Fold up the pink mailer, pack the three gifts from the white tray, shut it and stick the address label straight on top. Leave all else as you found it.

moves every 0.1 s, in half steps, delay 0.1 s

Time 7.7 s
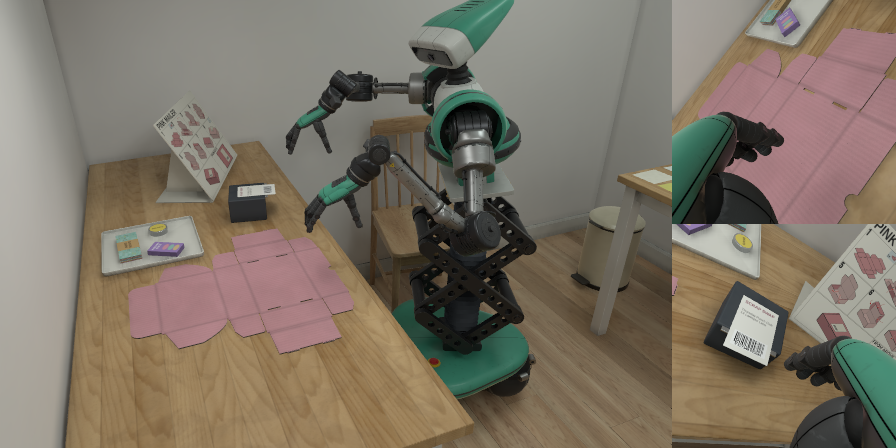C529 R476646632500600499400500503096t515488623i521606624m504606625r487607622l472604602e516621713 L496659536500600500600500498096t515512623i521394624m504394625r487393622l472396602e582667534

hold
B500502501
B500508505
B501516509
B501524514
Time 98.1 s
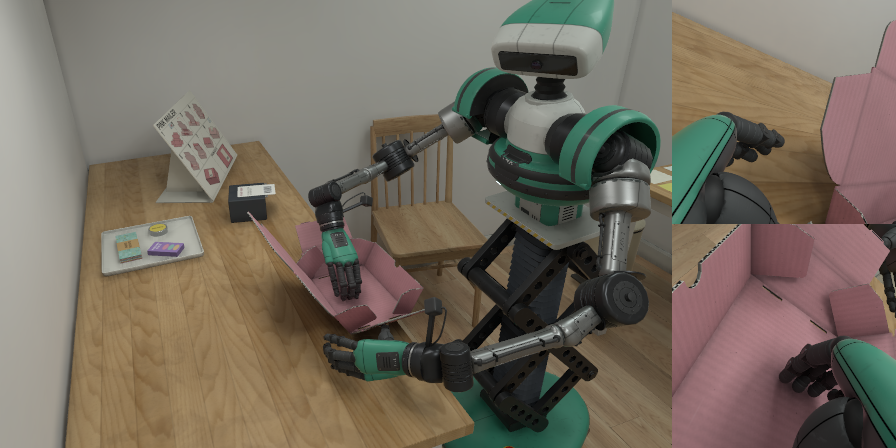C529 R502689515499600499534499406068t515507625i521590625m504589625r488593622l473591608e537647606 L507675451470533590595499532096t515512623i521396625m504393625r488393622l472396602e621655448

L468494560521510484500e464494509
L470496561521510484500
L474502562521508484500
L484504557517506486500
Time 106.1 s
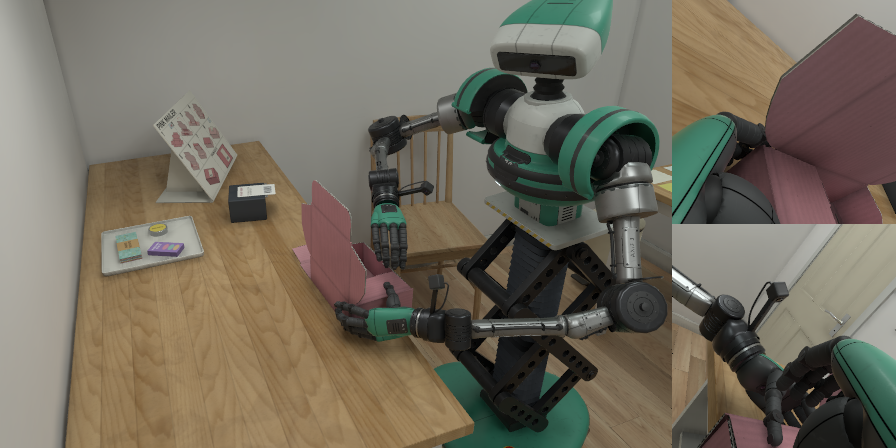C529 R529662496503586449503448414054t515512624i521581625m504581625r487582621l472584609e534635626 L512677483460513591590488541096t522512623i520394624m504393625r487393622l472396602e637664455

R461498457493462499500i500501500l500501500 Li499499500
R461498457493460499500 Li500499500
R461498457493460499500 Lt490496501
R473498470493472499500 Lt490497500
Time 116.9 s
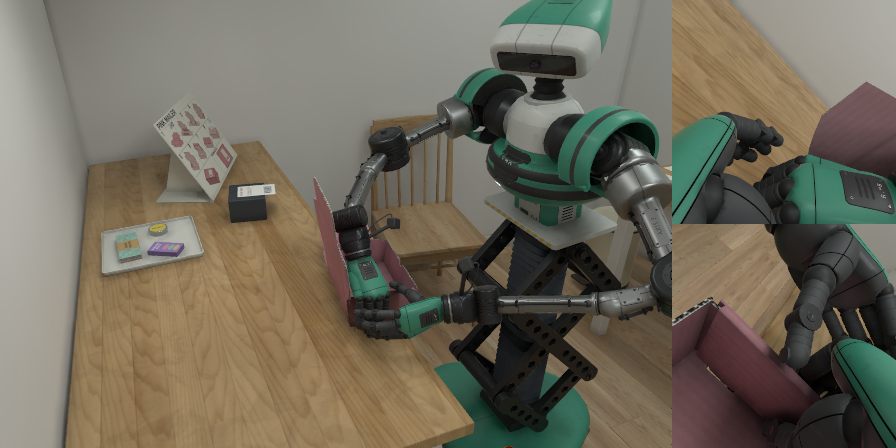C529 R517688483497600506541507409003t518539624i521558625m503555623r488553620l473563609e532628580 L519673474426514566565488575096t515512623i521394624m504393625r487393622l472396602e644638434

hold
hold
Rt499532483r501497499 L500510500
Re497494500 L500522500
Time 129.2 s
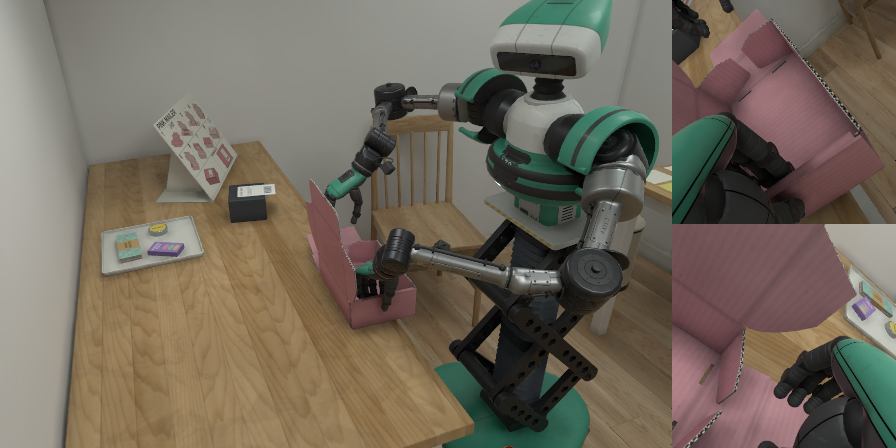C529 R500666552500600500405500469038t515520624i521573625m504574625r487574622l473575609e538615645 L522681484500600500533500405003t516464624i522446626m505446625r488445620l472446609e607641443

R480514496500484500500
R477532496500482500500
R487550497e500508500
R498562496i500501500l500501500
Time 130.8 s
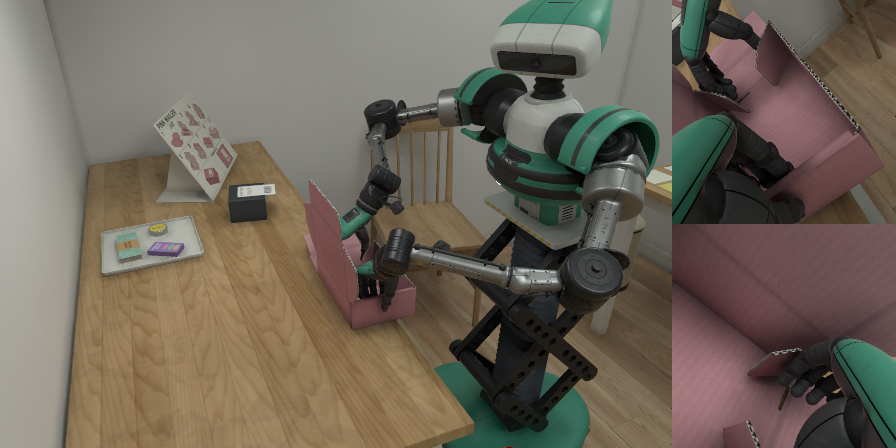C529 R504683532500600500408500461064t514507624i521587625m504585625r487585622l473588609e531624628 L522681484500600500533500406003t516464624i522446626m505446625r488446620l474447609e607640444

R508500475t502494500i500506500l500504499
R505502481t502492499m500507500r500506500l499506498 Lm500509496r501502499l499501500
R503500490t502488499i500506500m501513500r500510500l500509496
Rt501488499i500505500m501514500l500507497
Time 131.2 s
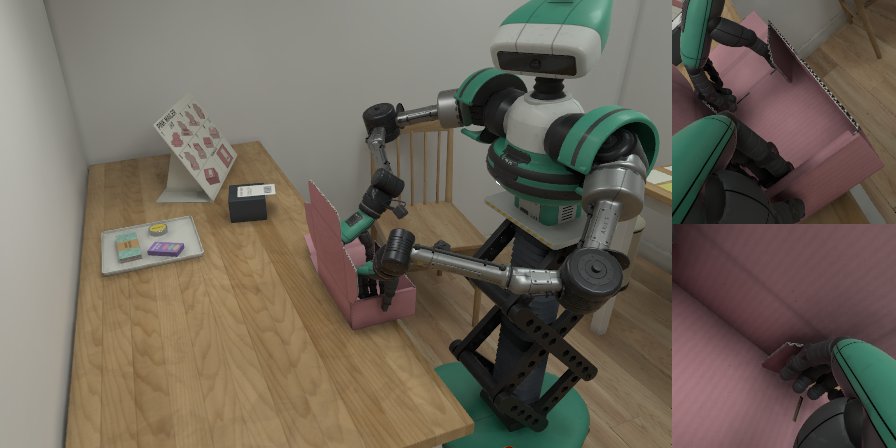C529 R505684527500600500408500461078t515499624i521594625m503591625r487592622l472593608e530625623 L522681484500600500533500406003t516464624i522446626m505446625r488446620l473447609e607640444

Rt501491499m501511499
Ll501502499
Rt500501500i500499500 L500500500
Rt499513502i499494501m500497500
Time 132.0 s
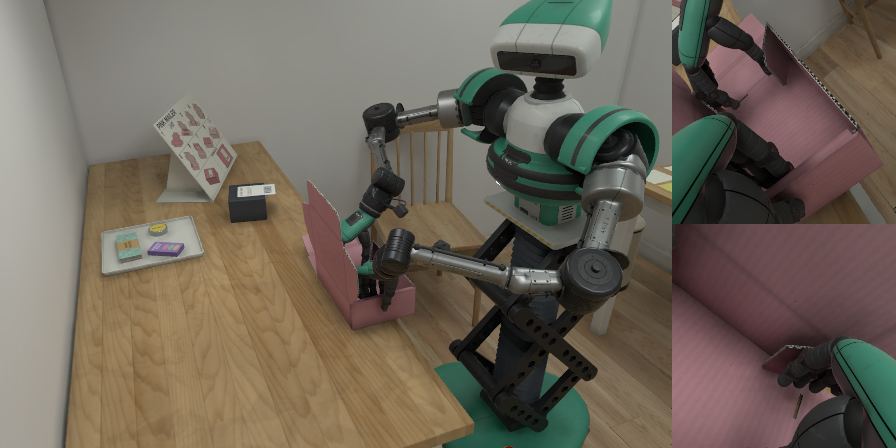C529 R505682528500600500408500461052t516521626i520583627m504593626r488597622l472598606e530625623 L522681484500600500533500406003t516464624i522446626m505446625r488446620l473448609e607640444

R497436513497494503500t501515494i500491498m500490499e499468526
R499442523493486505500t500501498i500499499m500495499
R500454531489478509500t499483503i500509500m500501500r500498500l500499501
R501464540485472511500t498478504i501506500m500496500r500487500l499490502 Lt502463480i497526487l500501500
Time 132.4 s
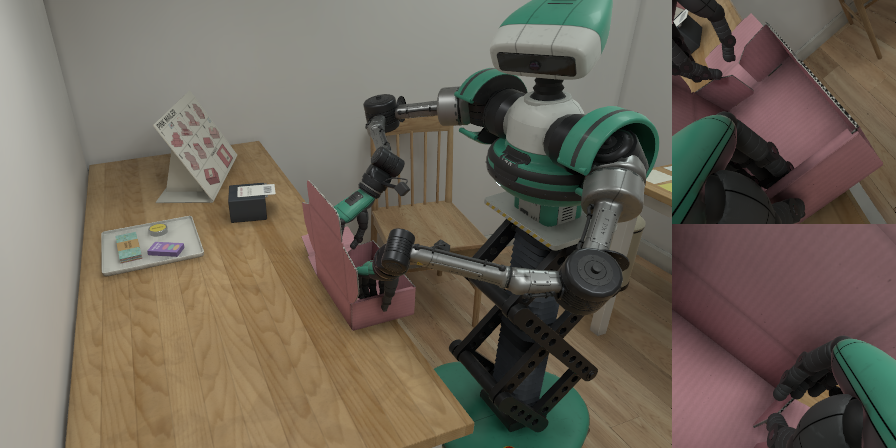C529 R505670531497600497411496455021t517541620i520572625m504582625r487593622l472594607e530619628 L522681484500600500533500406003t516464624i522446626m505446625r488446620l473448609e607641444

R502476541484468513500t498473503i501510500m500501501r500491500l500493502
R503482539483468514500t499485501i500503500m500497500r500491500l500491501
R503488537483468514500t500488500i500507500m500504500r500502500l500501500
R502488538483468514500t500495500i500503500m500502500r500501500l500501500
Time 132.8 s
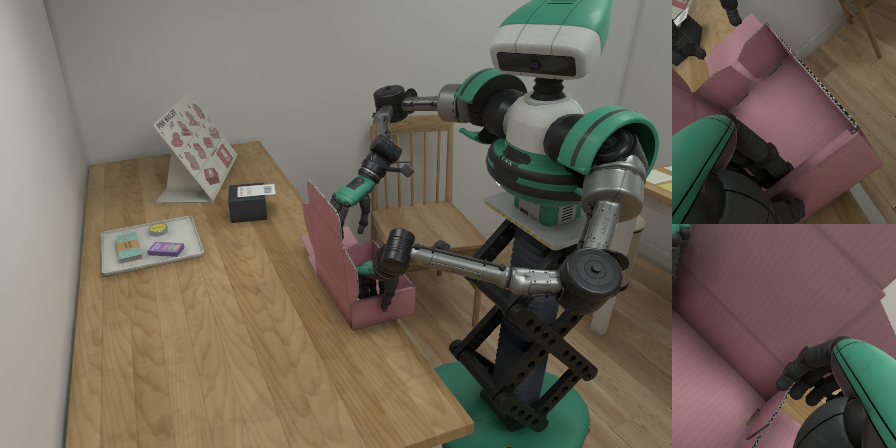C529 R505665538489598484424481438052t515514624i521581625m504581625r487582622l472584610e538617645 L522681484500600500533500406003t516464624i521446626m505446625r488446620l473448609e607641443

R502488538483466514500t500495500i500504500m500504500r500504500l500504500
R503488539483466514500t500499500i500501500m500501500r500501500l501500500
R502490538483468514500l500499500
R502490538484470513500t500504500i500498500m500499500r500498500l500498500
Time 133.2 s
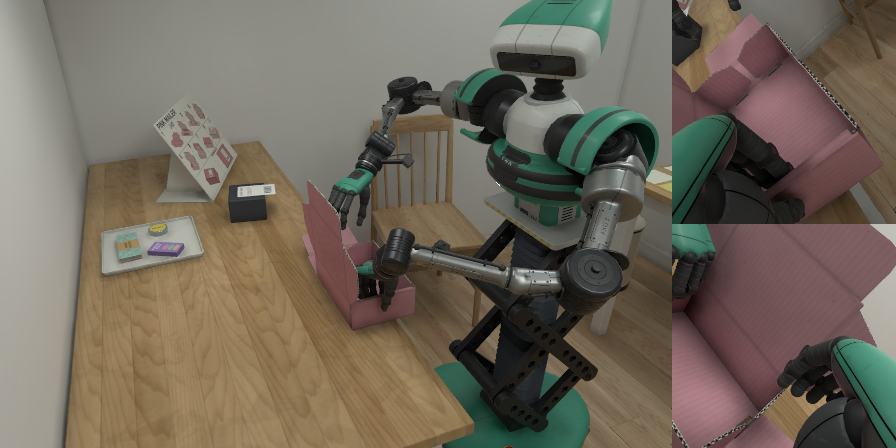C529 R505662546484594470443466425060t515509624i521585625m504585625r487586622l473587610e549614658 L522681484500600500533500406003t516464624i521446626m505446625r488446620l473448609e607641443

R500492534485472511500t500510500i500495500m500498500
R500492531485474508500t500503500i500498500m500499500l500499500
R496494520489484507500t500498500m500499500
R495496509
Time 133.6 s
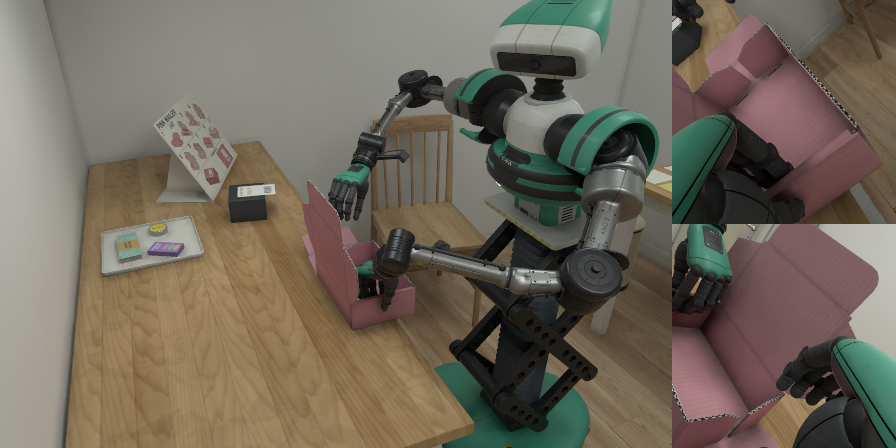C529 R505660552483589458460455420052t515515624i521582625m504583625r487584622l473585610e558611665 L522681484500600500533500406003t516464624i521446626m505446625r488446620l473448609e607641443

hold
Re504506501
hold
Re506512502
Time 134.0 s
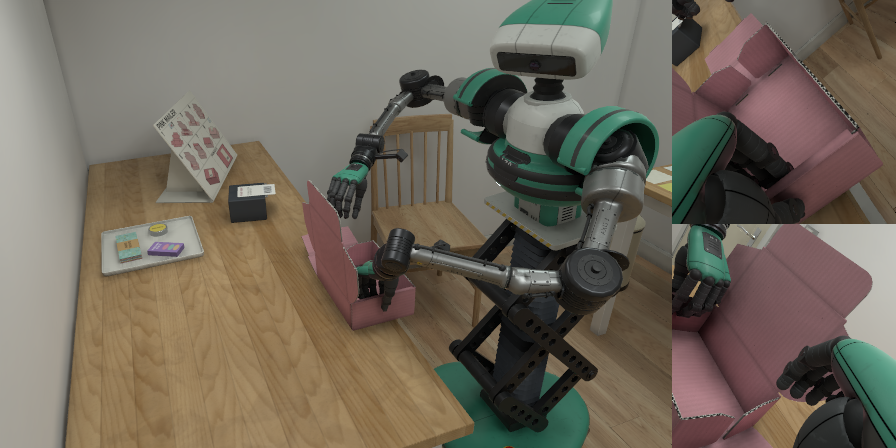C529 R504660553482588457462453420056t515512624i521582625m504583625r487584622l473585610e560611666 L522681484500600500533500406003t516464624i521446626m505446625r488446620l473448609e607641443

hold
Re504512501 Lt501463480
Re506514502
hold
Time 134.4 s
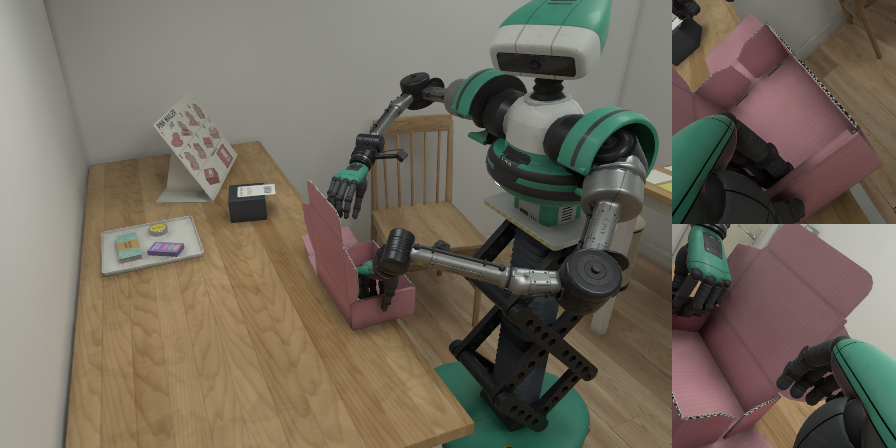C529 R504660553483588457462454420056t515512624i521582625m504583625r487584622l473585610e560613666 L522681484500600500533500406003t516464624i521446626m505446625r488446620l473448609e607641443

Re504514501
hold
Re506522500
R501498498e507524501
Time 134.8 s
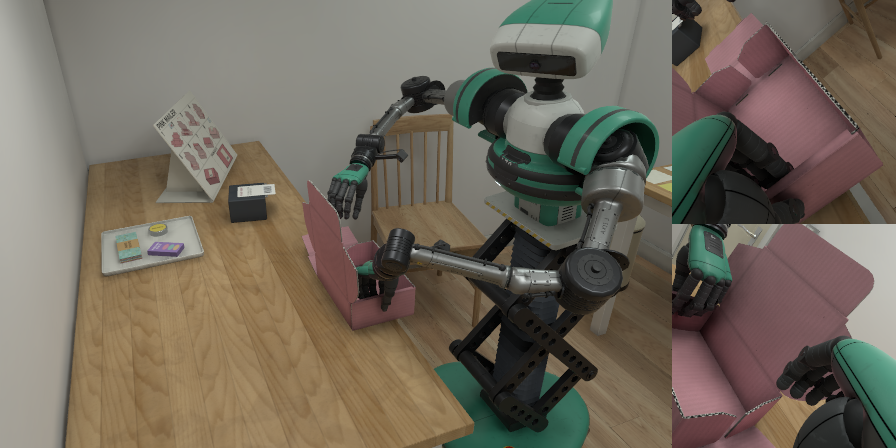C529 R504660553483589457461454420056t515512624i521582625m504583625r487584622l473585610e561616666 L522681484500600500533500406003t516464624i521446626m505446625r488446620l473448609e607641444

R503500500500498500500e508528499
Re510528501
Re511538496
R501500498e512546495
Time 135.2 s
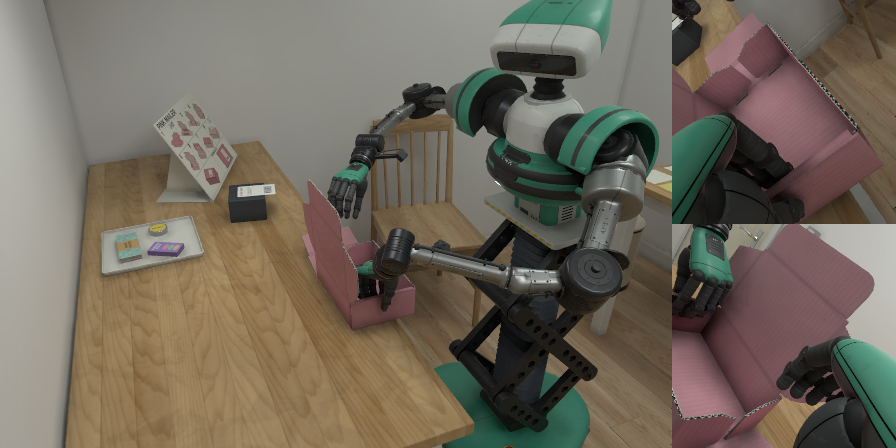C529 R505660553483588457462453420056t515512624i521582625m504583625r487584622l473585610e562621666 L522681484500600500533500406003t516464624i521446626m505446625r488446620l473448609e607641444

Re516558490
Rt500501500i500499500m500499500r500498500e522566487
R498500514493490505500t500504500i500498500l500498500e525538498
R492500535485480508500t500501500i500499500r500499500l500500499e535526506
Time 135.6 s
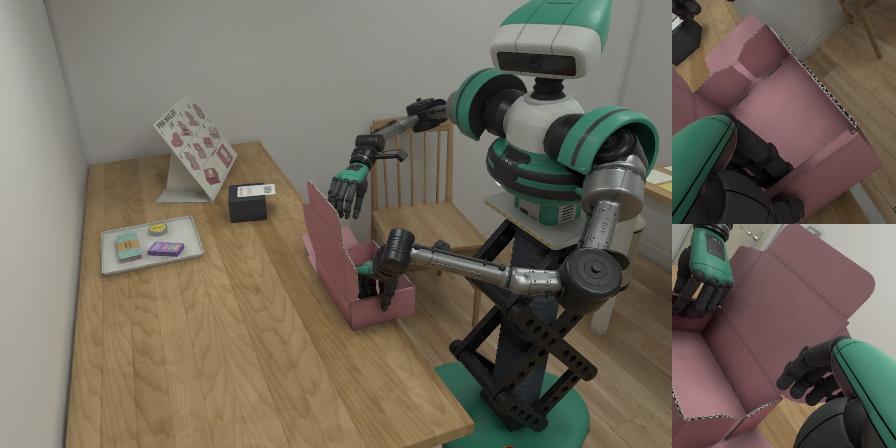C529 R505660553483588456462453420055t515512624i521582625m504582625r487583622l473585610e566632664 L522681484500600500533500406003t516464624i521446626m505446625r488446620l473448609e607641444

R481502554478474510500t500503500i500498500m500499500r500497500l500497500e546552495
R473504563472474508500t501512499i500493500m500496500r500495500l500496500e552588473
R468508570468474507500t500503500i500497500m500497500r500497500e539594457
R465512573468474507500t500504500i500497500r500496500l500496500e516576453
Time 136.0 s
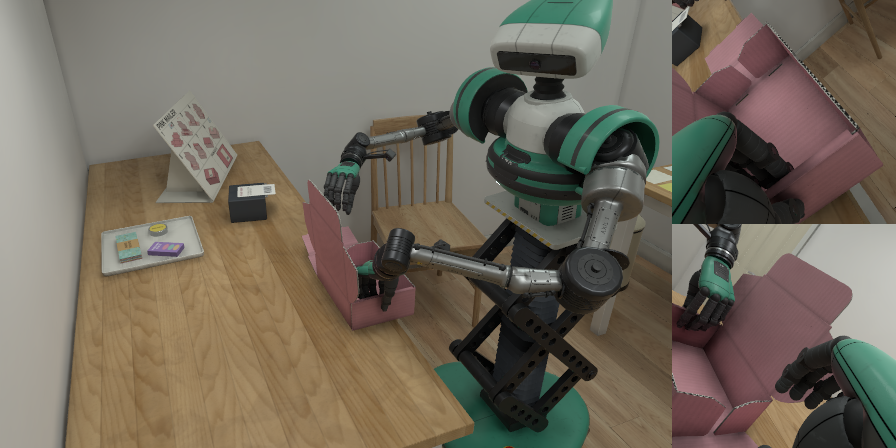C529 R501661564486579441479439424043t516520624i521577625m504580625r487579622l473581609e575642663 L522681484500600500533500406003t516464624i521446626m505446625r488446620l473448609e607640444

R462516573469472506500t500513498i500492499m500495499l500497500
R464522571469472506500t499500500i500498500m500497500r500497500
R465542567473472504500t500501500i500498500 Lt501463481i497527486l502502499
R468566560477470502500t500492501i500503500m500499500
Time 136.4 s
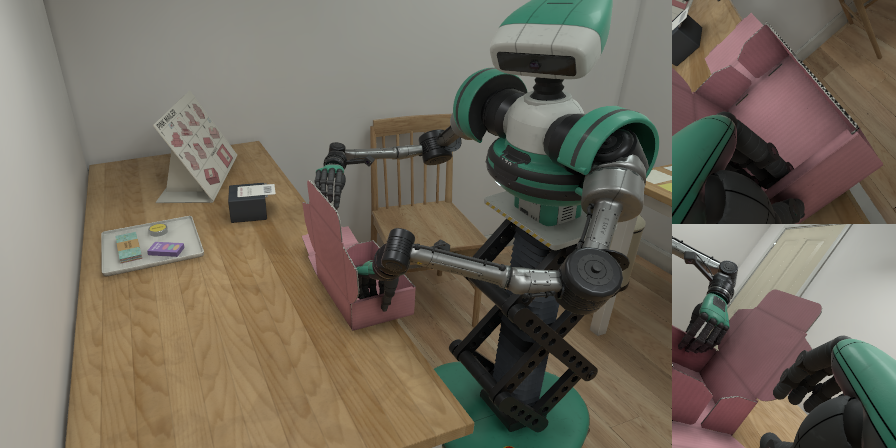C529 R494664578495564423495423436034t515525624i521573625m504576625r487575622l473578609e575655654 L522681484500600500533500406003t516464624i521446626m505446625r488446620l473448609e607641444

R478558539486476501500i500501500m500498500
R490530515 Lm500508496l500501500
Rt500499500
hold
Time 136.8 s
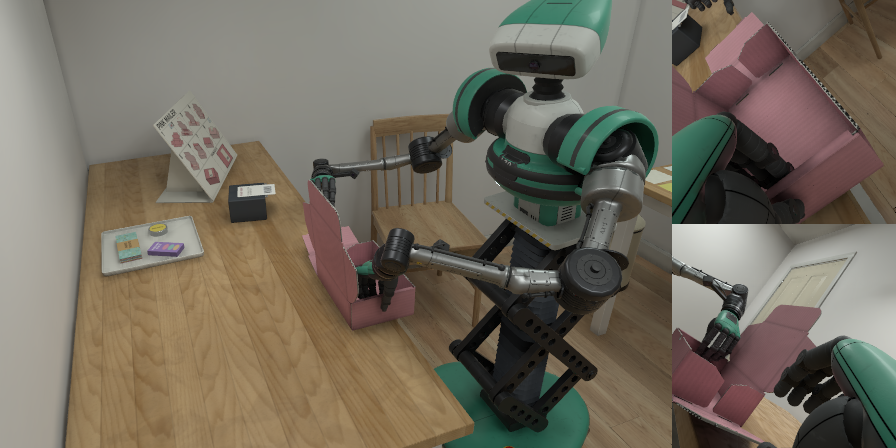C529 R491673584504557418503418444040t515519624i521574625m504574625r487575622l473577609e566658645 L522681484500600500533500406003t515465624i522446626m504446625r489446620l473448609e607641444

hold
R500508497503502500500t500504500i500497500m500497500r500495500l500497500
R498518496504504498500t500505500i500496500m500496500r500494500l500496500
R498522493506504500500i500496500m500496500r500494500l500496500
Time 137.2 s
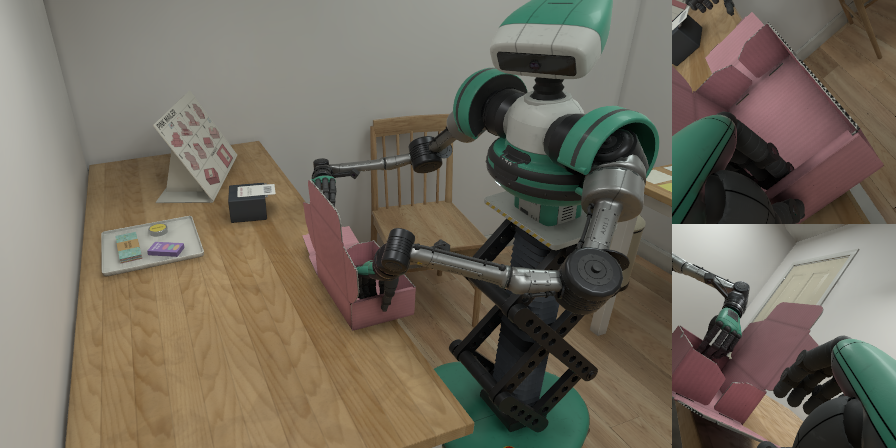C529 R491674584504558419503418442036t515521624i521572625m504572625r487572622l473576609e566658645 L522681484500600500533500406003t515465624i522446626m504446625r489446620l473448609e607641444

R497522495506506500500t500504500i500496500m500496500r500494500l500496500
R497520495504506501500t500503500i500496500m500496500r500494500l500495500
R497522495504506501500t500504500i500496500m500496500r500494500l500495500
R497520495504504501500t500504500i500496500m500496500r500494500l500495500
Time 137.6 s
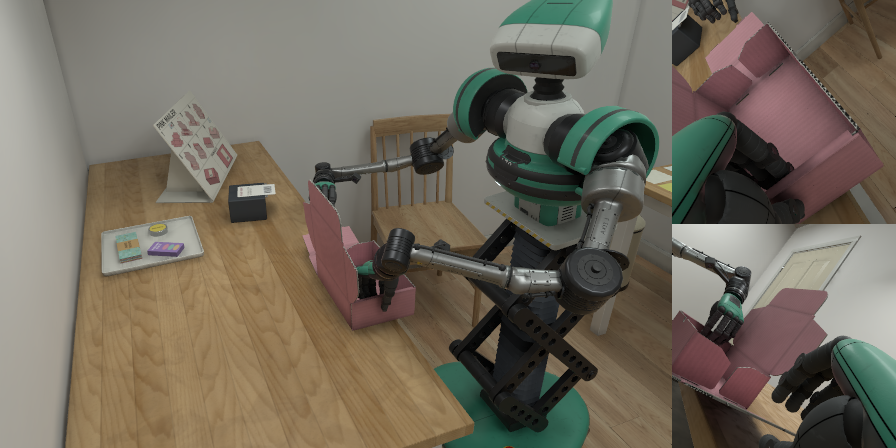C529 R490679583501561420501420439026t515526624i521567625m504567625r487564622l473570609e567659645 L522681484500600500533500406003t515465624i522446626m504446625r489446620l473448609e607641444

R498522493506504500500t500504500i500496500m500496500r500494500l500495500e503498503
R497520495506506500500t500504500i500496500m500496500r500494500l500495500
R497522495506506500500t500504500i500496500m500496500r500494499l500495500
R498520496503506500500t499504500i500496500m500496500r500494499l500495500
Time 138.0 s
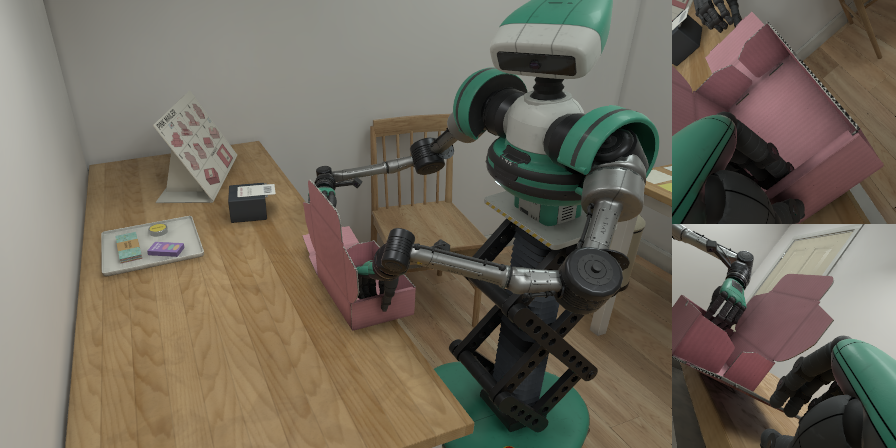C529 R489683582498563423498423437016t516531624i521562625m504562625r487557622l473564609e568659645 L522681484500600500533500406003t515465624i522446626m504446625r489446620l473448609e607641444

R498522493504506501500t499504500i500496500m500496500r500495500l500495500
R497522495504506501500t500504500i500495500m500496500l500494500
R499520489504504501500t500504500i500495500m500496500l500494500
R511514468503502500500t500505500i500495500m500495500l500495500
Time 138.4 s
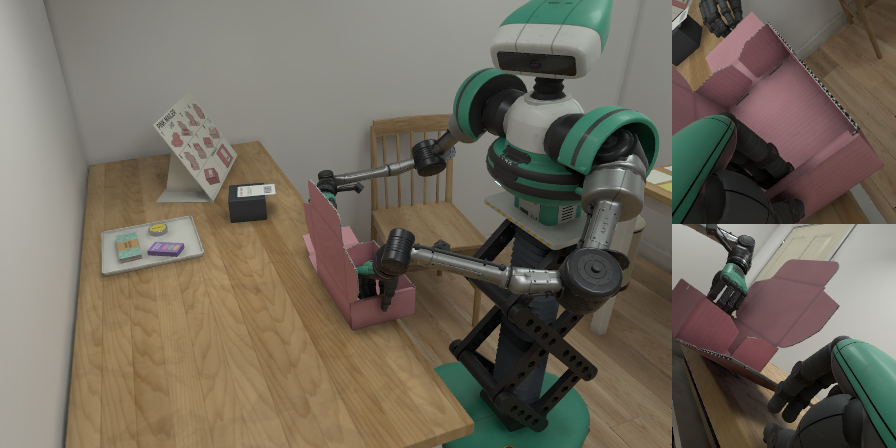C529 R489688581495566425496424435006t515536624i521557625m504557625r487551622l472557609e569660644 L522681484500600500533500406003t515465624i522446626m504446625r489446620l473448609e607641444

R519504446500500500500t500501500i500501500m499500500r500506500l500503500
R520490449494490500500i500502500
R511482468489482501500t500497500i500503500m500504500r500506500l500506500
R504482485489482501500t500496500i500504500m500505500r500504500l500505500
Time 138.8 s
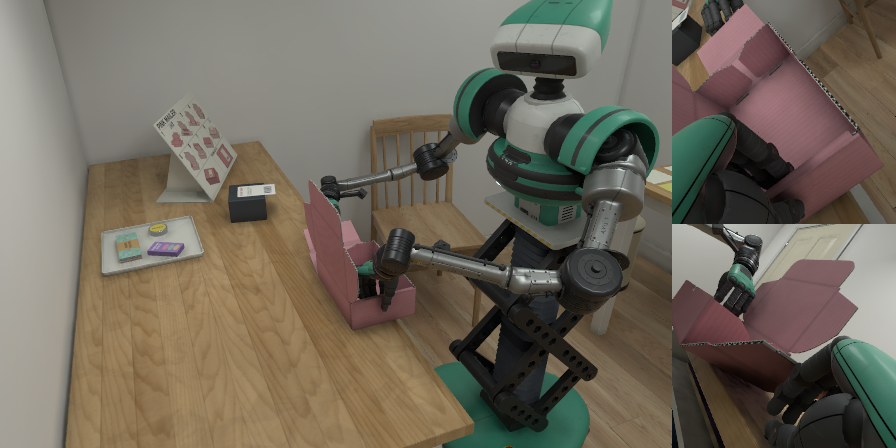C529 R492688572498564423498423436003t515538624i521556625m504556625r487556622l472558609e570663642 L522681484500600500533500406003t515465624i522446626m504446625r489446620l473448609e607641444

R502488491491488498500t500497500i500503500l500503500
R502492494494490498500t500495500i500505500m500505500r500505500l500504500
R501492496496490499500t500497500i500503500m500502500r500503500
R501492496494490500500t500495500i500505500m500504500r500505500l500505500
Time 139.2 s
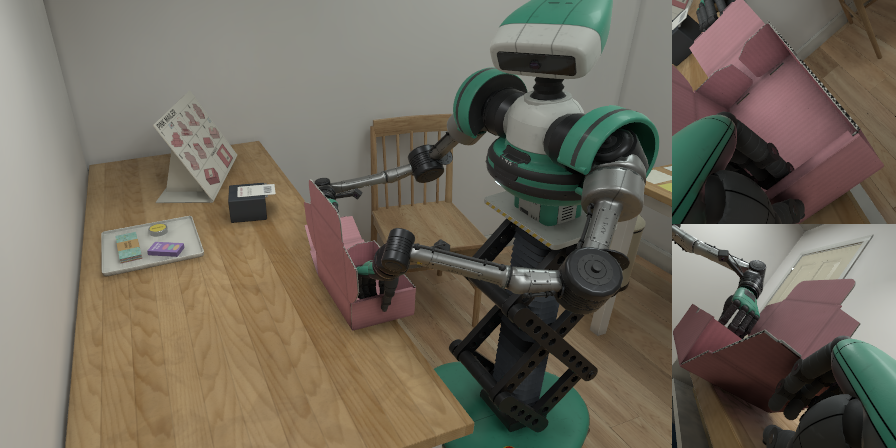C529 R493686570506560420504420440013t515533624i521561625m504561625r487561622l472563609e566663638 L522681484500600500533500406003t515465624i522447626m504446625r489446620l473448609e607641444

R501492496494492500500t500497500i500502500m500502500r500503500l500503500
R502494494497492500500t500494500i500505500m500506500r500506500l500505500
R502494494500492500500t500498500i500502500m500503500r500502500l500502500
R502494494500494500500t500494500i500506500m500506500r500506500l500506500
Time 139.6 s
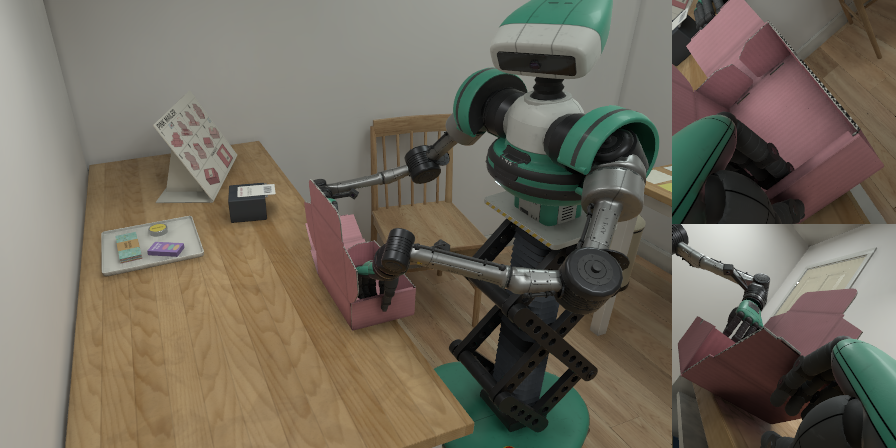C529 R493684569510557419507418443023t515528624i521565625m504566625r487567622l472568610e563662636 L522681484500600500533500406003t515465624i522447626m504446625r489446620l473448609e607641444

R502494494500494500500t500498500i500503500m500503500r500502500l500503500
R501496493500492500500t500494500i500507500m500507500r500506500l500506500
R502494491500492500500t500498500i500502500m500502500r500502500l500502500
R505480481503492500500t500493500i500506500m500507500r500506500l500506500e489492501
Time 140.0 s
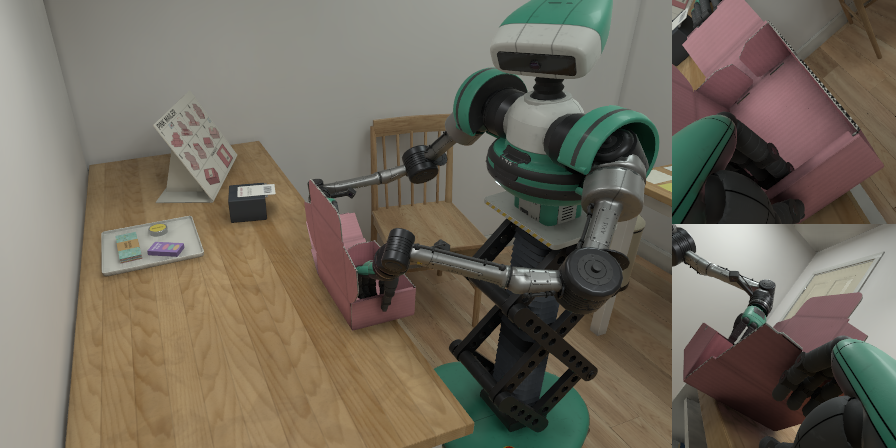C529 R494683568514557419510418444033t515523624i521571625m504572625r487572622l472574610e561662635 L522681484500600500533500406003t515465624i522447626m504446625r489446620l473448609e607641444

R509466471504490501500t500497500i500502500m500503500r500502500l500502500e489492504
R512456461504488501500t500493500i500507500m500508500r500507500l500507500e487492500
R515456458503488500500t501498500i500502500m500504501r500502500l500502500
R515464458500490500500t501493500i500506500m501509500r500507500l500506499
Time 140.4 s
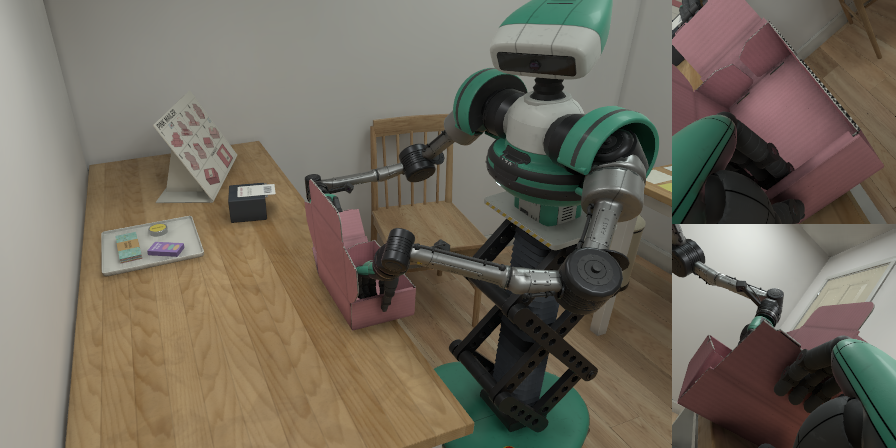C529 R496677561520559422515420442045t514517624i521577625m504578625r487577622l472580610e558660634 L522681484500600500533500406003t515465624i522447626m504446625r489446620l473448609e607641444

R513474459498492499500t500498500i500502500m501505500r500502500l500502499
R518480450t500493500i500506500m501509500r500506500l500504500
R523482441m500507500
R526488438502500501500t500496500l500502500
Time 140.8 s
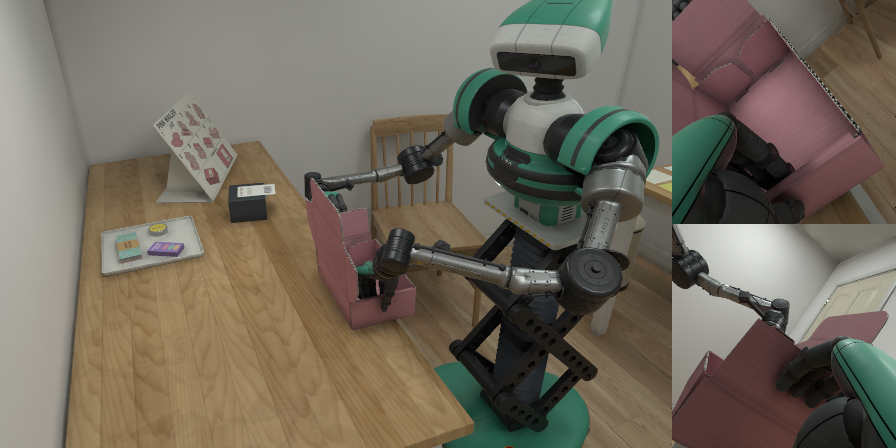C529 R499671552524559423517419443057t515512624i521582625m505585625r487583622l472584609e557661632 L522681484500600500533500406003t515465624i522447626m504446625r489446620l473448609e607641444

R524496444503500503500l500502500
R521504450507500504500l500502500
R519510456515500504500i500501500m499501500e494496498
R514510462525500508500m499500500 Lt501462480i497526486r500501500l500502499
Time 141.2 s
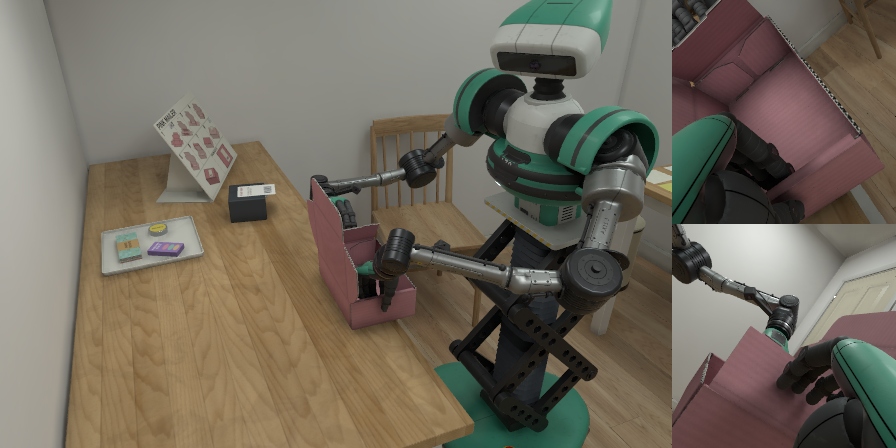C529 R503671541523562425518422440061t515509624i521582625m504589625r487584622l472587609e558663629 L522681484500600500533500406003t515465624i522447626m504447625r489446620l473448609e607641443

R510508472535500511500t500502500i500501500m500498500r500499500l500499500
R507504482539500512500m500495500
R505504488541500513500t500503500i500498500m500495500r500497500l500497500
R505504491539500512500m500495500
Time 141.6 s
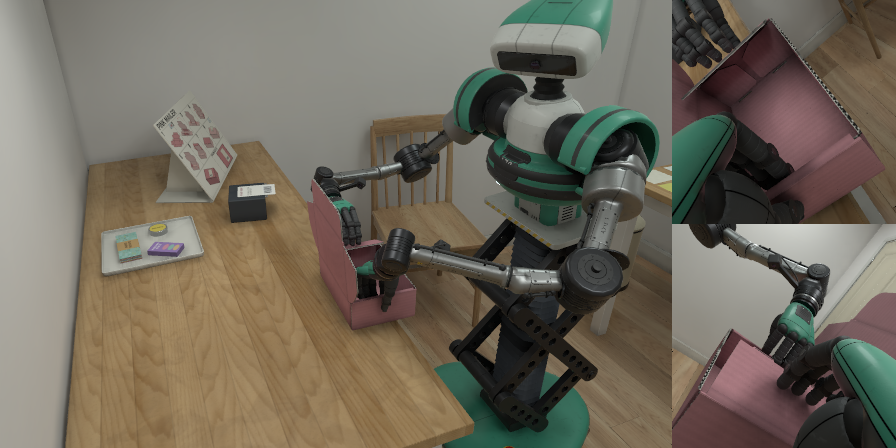C529 R505673536519579442523439424059t515511624i521583625m504586625r487584622l472585609e554659631 L522681484500600500533499405003t515465624i521447626m504446625r488446620l472448609e607640444

R504504493539500512500t500503500i500497500m500495500r500497500l500497500
R502506494539500512500m500495500
R501512493540500515500t500504500i500498500m500499500
R501524496541500513500t501515498i500492499m500496499
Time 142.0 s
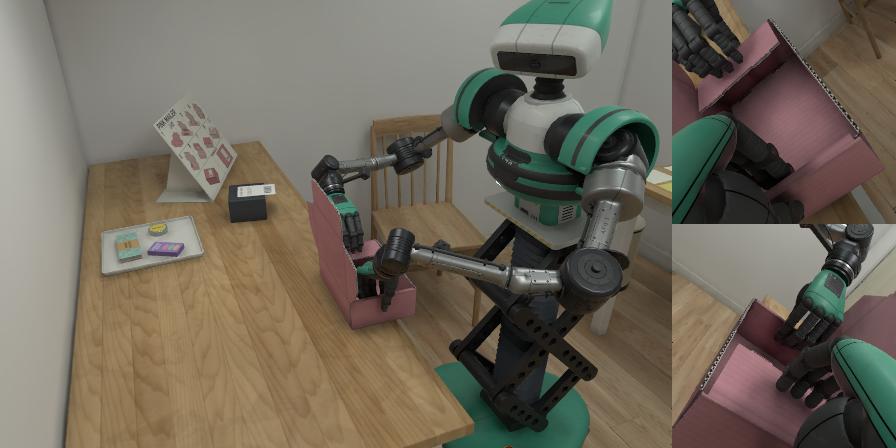C529 R506675536511593466527465411053t515514624i521580625m504583625r487580622l472582609e549653631 L522681484500600500533500405003t515465624i521447626m504446625r488446620l472448609e607640444

R501536496539500512500t502526495i500486498m500493499
R498548499532496511500t500496500i500501500m500497500
R498554499525492508500t499494501i500502501m500499501r500497500l500498500
R499542502515494504500t499491501i500503501m500499501l500497500
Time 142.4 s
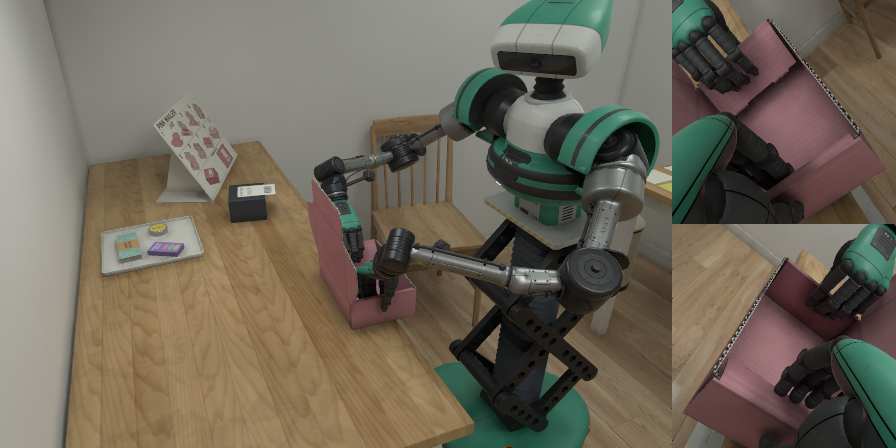C529 R505682536503599490531490405040t516522623i521576625m504578624r487580622l472582609e544650628 L522681484500600500533500405003t515465624i521447626m504446625r488446620l472448609e607640444

R497522503t500498500i500500501m500501500l500498500
R498508506t500507500i500496500m500499500r500495500l500495500
R499508504t500508499i500496499
R499508504i500496499m500498500r500498499
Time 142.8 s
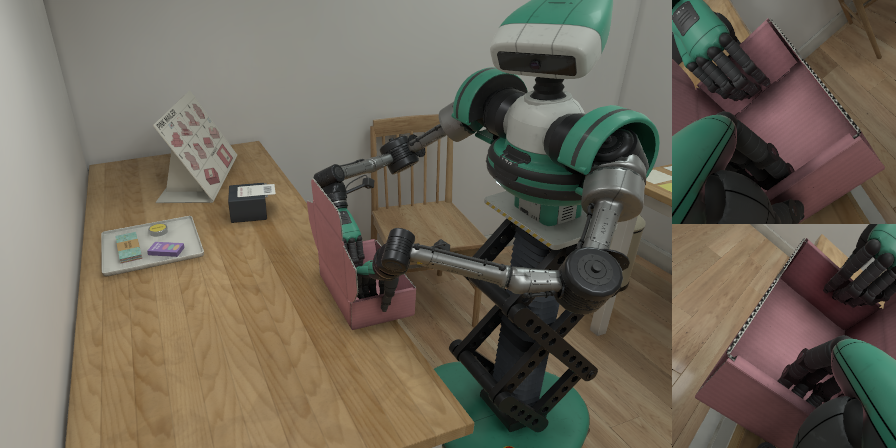C529 R505687536502600495533494406042t515521624i521578626m504578625r487576622l472577609e543650626 L522681484500600500533500405003t515465624i521447626m504446625r488446620l472448609e607641444

R499508504t500504500i500496500m500497500r500498499l500497500 Lt501463481m501507497r500502499l502503499
R498506506i500496500
R498506506t500503500i500496500m500498500r500499500l500498500
R498504506t500505499i500495499m500497500l500497500
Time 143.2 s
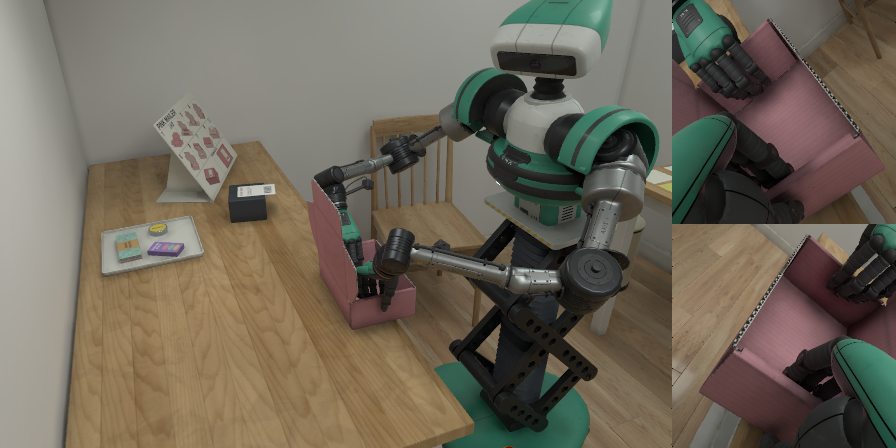C529 R505688537502600495533494406033t515527624i521574625m504575625r487574621l472573609e544651626 L522681484500600500533500405003t515465624i521447626m505446625r488446620l473448609e607641444

R498504506t500506499i500494499m500496500
R498504506t500506498i500493499r500499500l500498500
R498504509t501506499i499492499m500496499l500498500
R497504510t501505499i499491499m500495499
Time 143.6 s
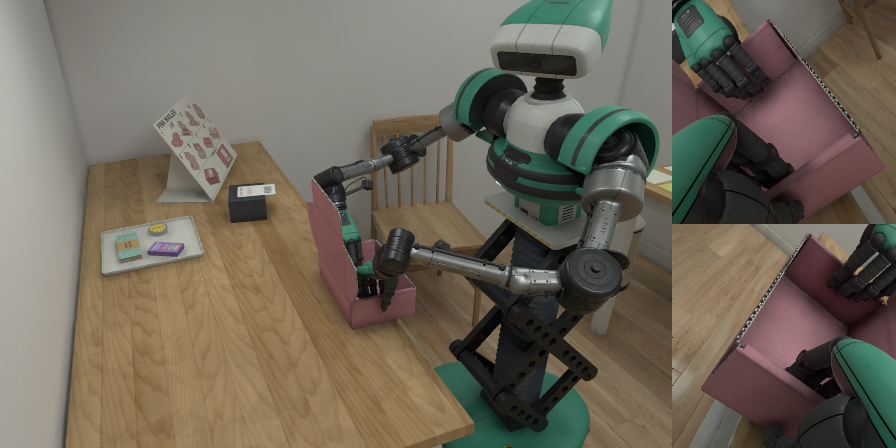C529 R505688538502600494533494406026t515533622i521573625m504574625r487573621l472571609e544651627 L522681484500600500533500405003t515465624i521447626m505446625r488446620l473448609e607641444

R495504512t501505499r500499500
Rt500506498i500490498m501494499r500498500
Ri500489498
R495504509496500499500t501507498i500488498l500499500
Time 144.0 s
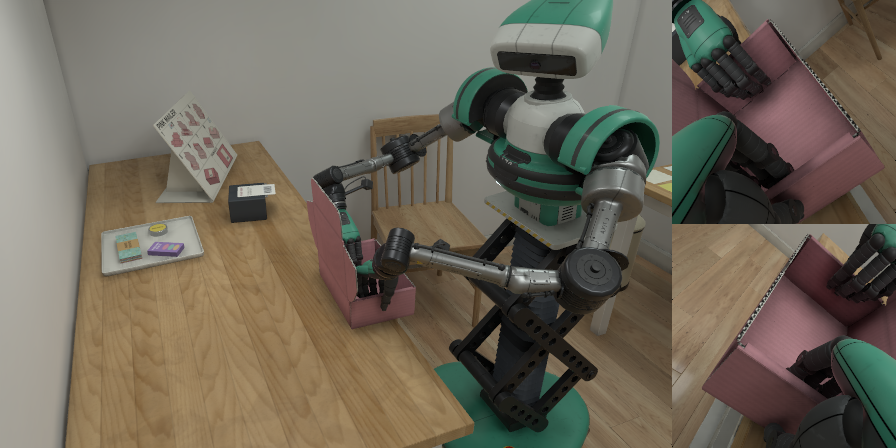C529 R504688538502600494533493406024t516535622i521573625m504574625r487573621l472570609e544651627 L522681485500600500532500405003t515465624i521447626m505446625r488446620l473447609e607641444

R495504512484500494500t501508497m500493498r501497500
R495502512480502493500t501509497i500487497l500498500
R495502509488502495500i499486497m500492498r500496499
Rt501510497i499484497m500491498
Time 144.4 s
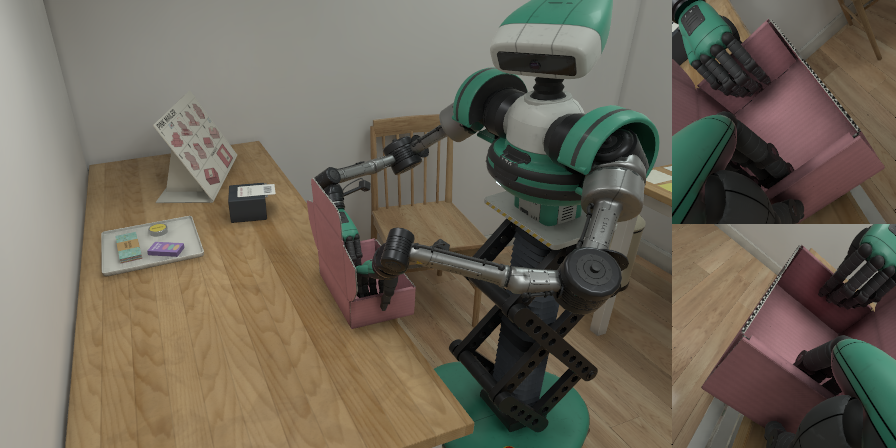C529 R504689539506599484532483407022t516536621i521573625m504574625r488573622l472570610e546652629 L522681485500600500532500405003t515465624i521447626m505446625r488446620l473447609e607641444

Rt501511497m500491498r500496499
Rt501512496i500485497m500492498l500497499
Rt501514495i500485496m500492498r500497500l500497499
Rt501515495i499485496m500492498r500497500
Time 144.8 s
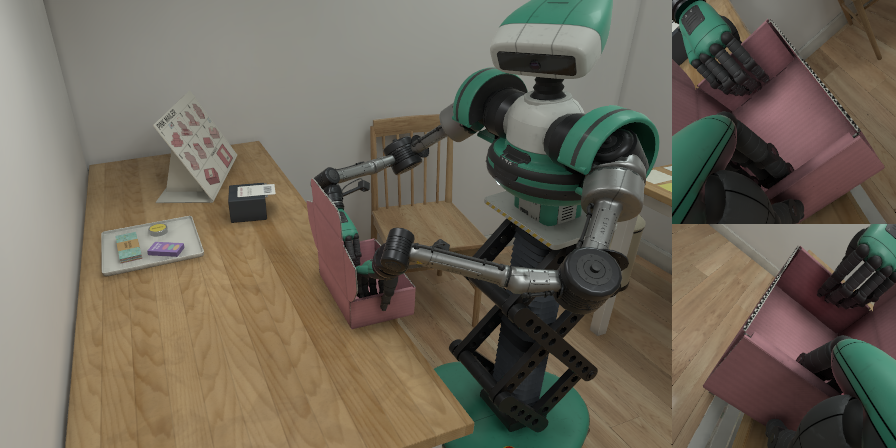C529 R504689539506598484532483407015t516539621i521569625m504569625r487570621l472568609e547652629 L522681484500600500532500405003t515465624i521447626m505446625r488446620l473447609e607641444

Rt501515494i499485496m500492498r500497500
Rt502516494i499484496r500496499l500498500 Lt502463481
Rt502517493i500484495m501492498l501497500
Rt502518492r500497499
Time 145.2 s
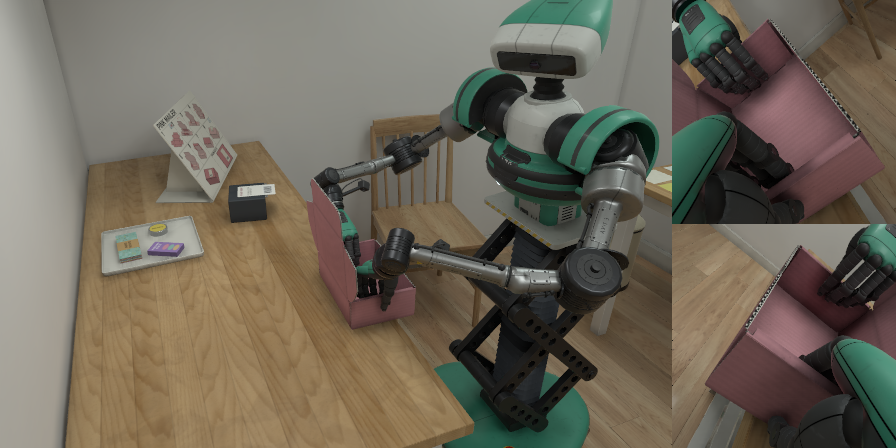C529 R504689540506599484532483407008t515542621i521564625m504565624r487566621l472567609e547652629 L522681484500600500533500405003t515465624i521447626m505446625r488446620l473448609e607641444

R500498500t502518492i499485495m500493498l500497500
Rt502518491m500493497
R500500500t503520490i499485494r500499500
R501508498506500502500t503521489i500483494m501492497l500497500
R500518497512500505500t503522489r501498500
